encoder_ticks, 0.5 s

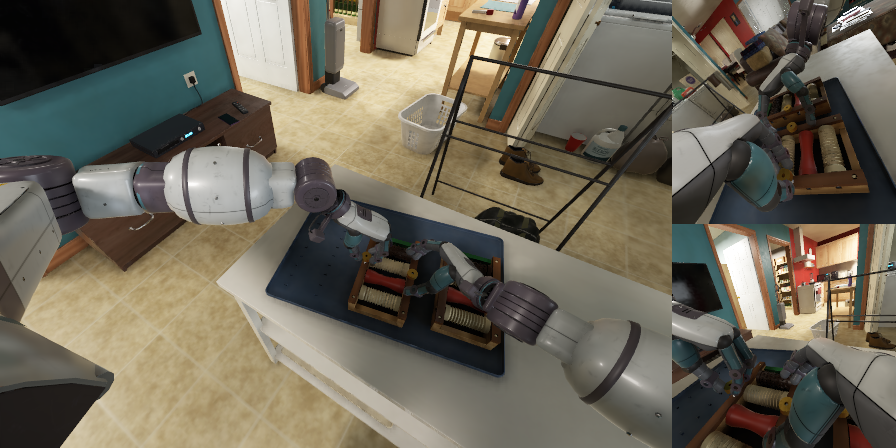R joints 63 53 -78 118 19 -30 95, 588 -14 859, -1 67 -74, 99 11 8, 84, tips 23 6 153, 33 110 155, 9 110 155. L joints 77 55 -79 116 70 -46 -7, 583 107 871, 1 0 -100, -42 91 0, 15, tips 21 -41 153, 33 -76 154, 8 -76 154. Torso joints 506. Camera 170 28 1472, 61 23 -76, 36 -93 0
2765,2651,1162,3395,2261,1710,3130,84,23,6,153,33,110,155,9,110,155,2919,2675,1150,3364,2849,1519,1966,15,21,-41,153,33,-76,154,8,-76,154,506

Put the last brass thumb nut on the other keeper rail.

2758,2648,1163,3389,2254,1715,3130,84,20,5,153,33,110,155,9,111,155,2919,2675,1150,3364,2850,1519,1966,1,21,-52,150,32,-70,152,8,-71,151,506
